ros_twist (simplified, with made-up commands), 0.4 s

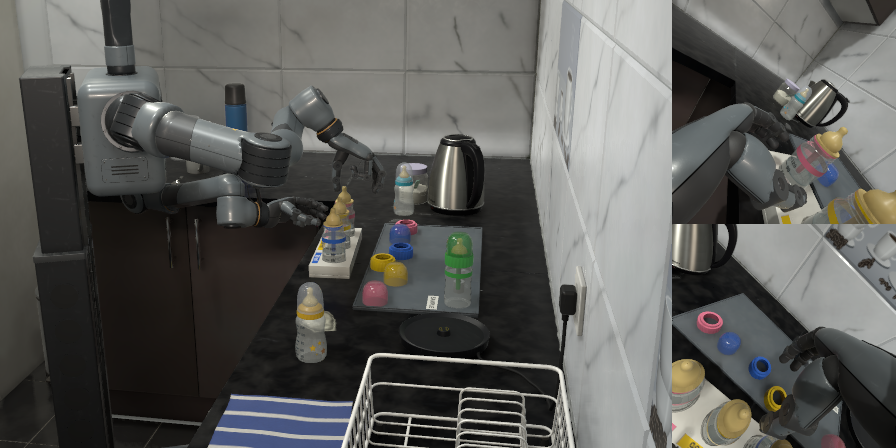R 565 -81 187, -1 1 -100, 98 -21 -1, 72, tips 17 3 123, 28 91 125, 6 91 125, -13 41 67. L 495 42 78, 90 -36 -25, -37 -93 0, 64, tips 17 -6 124, 27 -87 125, 6 -87 125, -13 -40 67. Base. Camera 138 -1927 727, 19 93 -32, 98 -20 -1

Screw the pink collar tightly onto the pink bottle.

right_twist: {linear: {x: 0.164, y: 0.144, z: -0.035}, angular: {x: 0.00, y: -0.01, z: 0.73}}
right_gripper: {position: 0.072}
right_thumb: {thumb_x: 0.000, thumb_y: 0.000, thumb_z: 0.000}
right_index: {index_x: 0.000, index_y: 0.000, index_z: 0.000}
right_middle: {middle_x: 0.000, middle_y: 0.000, middle_z: 0.000}
right_ring: {ring_x: 0.000, ring_y: 0.000, ring_z: 0.000}
left_twist: {linear: {x: 0.019, y: 0.018, z: -0.007}, angular: {x: 0.01, y: 0.01, z: 0.00}}
left_gripper: {position: 0.064}
left_thumb: {thumb_x: 0.000, thumb_y: 0.000, thumb_z: 0.000}
left_index: {index_x: 0.000, index_y: 0.000, index_z: 0.000}
left_middle: {middle_x: 0.000, middle_y: 0.000, middle_z: 0.000}
left_ring: {ring_x: 0.000, ring_y: 0.000, ring_z: 0.000}
cmd_vel: {linear: {x: 0.000, y: 0.000}, angular: {z: 0.000}}
